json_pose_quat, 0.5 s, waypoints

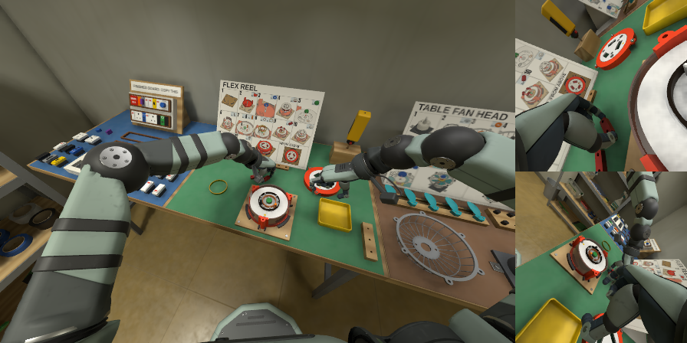R 418 -219 119, 1 0 -100, 43 90 0, 38, tips 12 4 96, 12 74 96, 5 36 62, -9 33 55. L 574 -66 19, 0 0 -100, -57 82 0, 15, tips 13 -21 104, 12 -60 105, 6 -37 56, -8 -34 51. Base. Camera 135 -6 520, 69 -4 -72, -6 -100 0
{"right": {"position": [0.418, -0.219, 0.119], "rotation": [0.004, 0.223, 0.975, -0.001], "gripper": 0.038, "thumb": [0.012, 0.004, 0.096], "index": [0.012, 0.074, 0.096], "middle": [0.005, 0.036, 0.062], "ring": [-0.009, 0.033, 0.055]}, "left": {"position": [0.574, -0.066, 0.019], "rotation": [0.000, 0.297, -0.955, 0.000], "gripper": 0.015, "thumb": [0.013, -0.021, 0.104], "index": [0.012, -0.060, 0.105], "middle": [0.006, -0.037, 0.056], "ring": [-0.008, -0.034, 0.051]}, "base": [0.000, 0.000, 0.000]}

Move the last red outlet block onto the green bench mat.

{"right": {"thumb": [0.012, 0.004, 0.097], "index": [0.013, 0.074, 0.096]}, "left": {"position": [0.573, -0.066, 0.011], "rotation": [-0.001, 0.297, -0.955, 0.001], "gripper": 0.029, "thumb": [0.013, -0.010, 0.104], "index": [0.012, -0.070, 0.105], "middle": [0.006, -0.037, 0.060], "ring": [-0.008, -0.034, 0.053]}}
